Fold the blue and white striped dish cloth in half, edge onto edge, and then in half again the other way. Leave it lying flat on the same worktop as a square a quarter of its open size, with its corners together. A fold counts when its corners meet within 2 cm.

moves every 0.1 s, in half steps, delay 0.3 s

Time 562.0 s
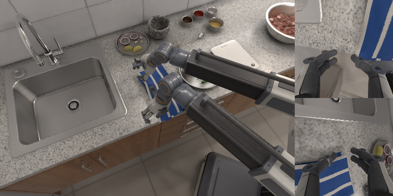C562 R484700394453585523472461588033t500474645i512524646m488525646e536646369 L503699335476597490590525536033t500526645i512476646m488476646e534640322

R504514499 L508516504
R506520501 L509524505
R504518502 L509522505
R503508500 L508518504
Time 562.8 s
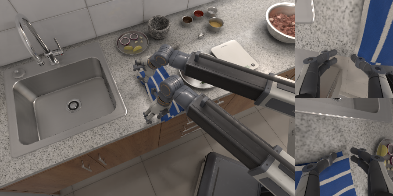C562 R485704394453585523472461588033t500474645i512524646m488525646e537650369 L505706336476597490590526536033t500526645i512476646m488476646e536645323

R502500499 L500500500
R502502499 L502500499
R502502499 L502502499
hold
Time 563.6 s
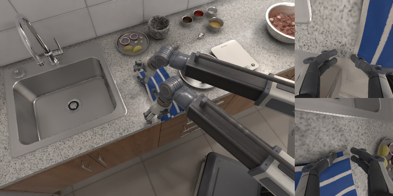C562 R485705394453585523472461588033t500474645i512524646m488525646e537651369 L505707337476597490590525536033t500525645i512476646m488476646e536647324

R502500499 L502500499
R502504499
Lt500502500
hold
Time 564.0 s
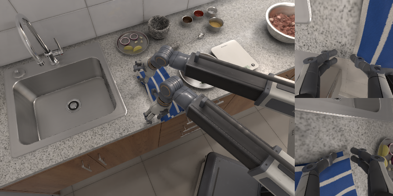C562 R485706394453585523472461588033t500474645i512524646m488525646e537651369 L505707337477597491590525536032t500525645i512476646m488476646e536647324

R500498497 Lt500502501
R500500497 Lt500502501
R502502499
R502502499 Lt500503501
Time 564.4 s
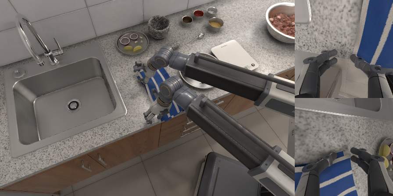C562 R485706394453585523472461588033t500474645i512524646m488525646e537652369 L505707337477597490590525536032t500525645i512476646m488476646e536647324

hold
R502500499
Lt500503501
hold
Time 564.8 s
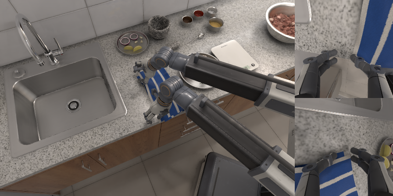C562 R485707394453585523472461588033t500474645i512524646m488525646e537652369 L505707337477597491590525536032t500525645i512476646m488476646e536647324

R500500500501500502500
Lt500504501
Rt500499501
R503500503 L503500500
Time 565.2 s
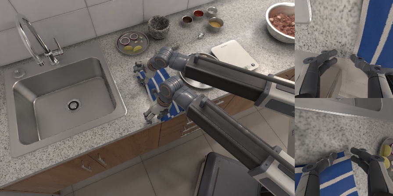C562 R485707394453585523473461588033t500475645i512524646m488525646e537652369 L505707337477597491590525536032t500525645i512476646m488476646e536647324

R501500507 L507500502
R499500514 L511502504
R500500518 L514502504t500504501
R500500518 L514502504
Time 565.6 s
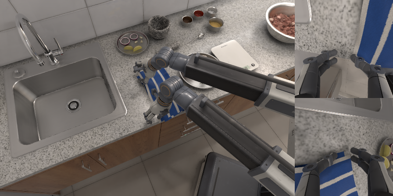C562 R485707394453585523473461588032t500475645i512524646m488525646e537653369 L505707337477597491590525536032t500525645i512476646m488476646e536647324

R500500518 L514502504
R500500516t500498501 L513502503t500505501
R500500510 L508502501
R499500506 L506502501
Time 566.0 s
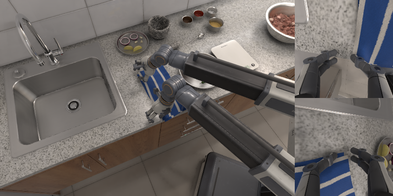C562 R485707398453585523473461588032t500475645i512524646m488525646e536652372 L507707338476597491590525536032t500525645i512476646m488476646e538647324

R501502504
Lt500505501
Rt500499500
hold
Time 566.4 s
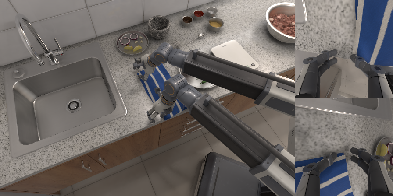C562 R484707400453585523473461588033t500474646i512524646m488525646e536652374 L508707338476597491590525536032t500525645i512476646m488476646e539647325

hold
hold
R501502504 L506500501t500506501
R502502506 L508500501
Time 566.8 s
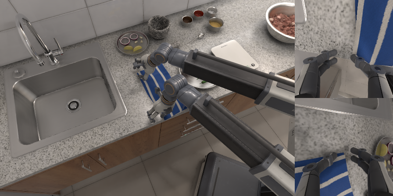C562 R484707400453585523473461588033t500474646i512524646m488525646e536652374 L509707338477597491590525536032t500525645i512476646m488476646e539647325

R502502509 L510502502
R504500507 L507502502
R502500506 Lt500504501
R501498502 L503498500
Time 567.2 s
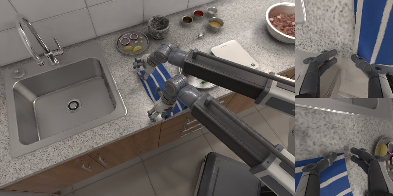C562 R484707400453585523473461588033t500475645i512524646m488525646e536653374 L509707339477597491590525536034t500527645i512476646m488476646e539647325

R501486502 L503486500
R502472499499500498500 L502472496
R510452490494500489500 L501444476502500496500t500499500
R518442478491500479500t500501500 L499422452504500492500t500496499
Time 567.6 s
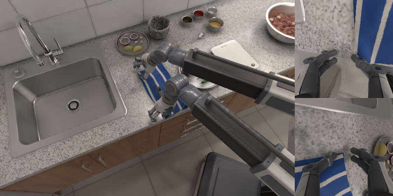C562 R485707401453585523473461588033t500474646i512524646m488525646e536652375 L510707339477597490590525536035t500528646i512476646m488476646e540647325

R527448463490500475500 L495420434506500488500
R535462451487500475500 L494430423504500486500
R541472446487500475500 L495440414504500486500
R541480446487500475500 L495448409506500488500
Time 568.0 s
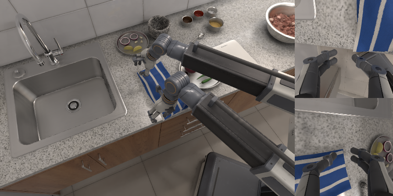C562 R487698398462590519469468590034t500474646i512524646m488525646e534643375 L510695333480598492591521536035t500528646i512476646m488476646e539638320

R543488445486500473500 L494456404506500488500
R543492445486500473500 L493464403503500487500
R539494447488500476500 L494474407504500489500
R535496454489500478500 L495480419504500489500
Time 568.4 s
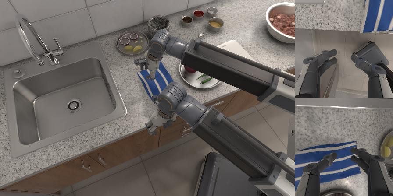C562 R496693387479597511464482592033t500474646i512524646m488525646e532635370 L509683315490599496592511537033t500526645i512476646m488476646e534626303

R529498463490500482500 L498484434
R521498475493500488500 L498490453501500494500
R513498487 L500494474
hold
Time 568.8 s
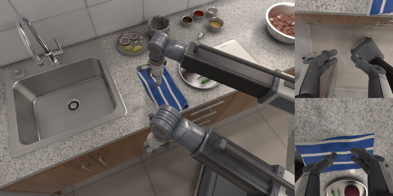C562 R504693377496600502463496593033t500474646i512524646m488525646e531632366 L507678296498600500593502537033t500526645i512476646m488476646e530621285

hold
hold
hold
hold
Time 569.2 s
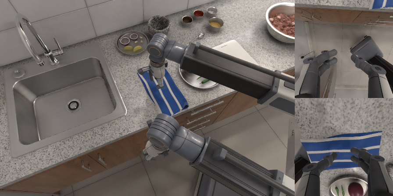C562 R506693374500600500463500593033t500474646i512524646m488525646e530632364 L507677292500600500593500537033t500526645i512476646m488476646e528620279

L503498500
hold
hold
hold
